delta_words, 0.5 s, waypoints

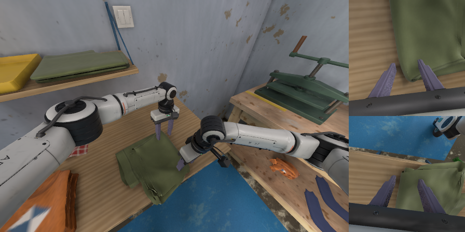R 48 500 231, -22 97 7, -81 -14 -56, 57. L -56 501 389, -10 99 -8, -82 -13 -56, 57. Base. Head -6 43. Camera 1379, 0 68 73, 100 0 0

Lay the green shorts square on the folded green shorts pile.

R left 1 down 22 tipaway 0 L down 22 near 2 tipaway 0 B500500500
